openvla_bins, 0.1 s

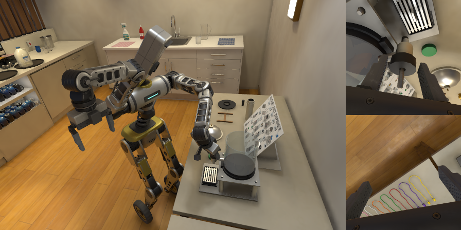R -258 76 697, 8 83 55, 63 -47 62, 110. L 204 198 1026, 41 57 71, -62 -39 67, 51. Base. Camera 941, -8 -83 -55

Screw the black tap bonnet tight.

128 128 128 128 128 128 255 128 128 128 126 123 125 87 128 128 128
